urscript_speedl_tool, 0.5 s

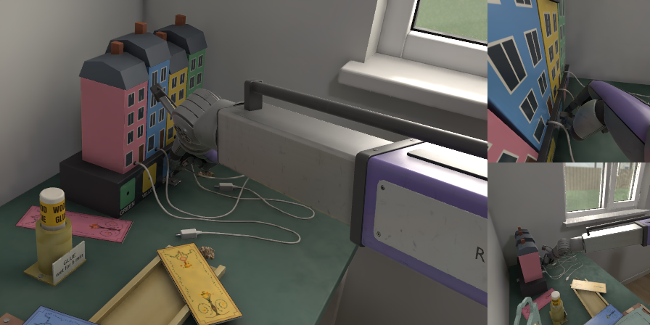R -70 509 945, -49 82 28, 58 7 81, 0, tips 12 42 119, 16 61 122, 7 32 70, -8 29 64, -17 31 57. Base. Camera 551, 5 46 89, 99 -11 0

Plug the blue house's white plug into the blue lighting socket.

speedl(in_tool([0.002, -0.002, 0.003, 0.00, 0.00, 0.00]), a=5)
rq_move(255)
set_thumb([-0.005, 0.001, -0.003])
set_index([0.000, 0.000, 0.000])
set_middle([0.000, 0.000, 0.000])
set_ring([0.000, 0.000, 0.000])
set_little([0.000, 0.000, 0.000])
set_base([0.000, 0.000, 0.000])
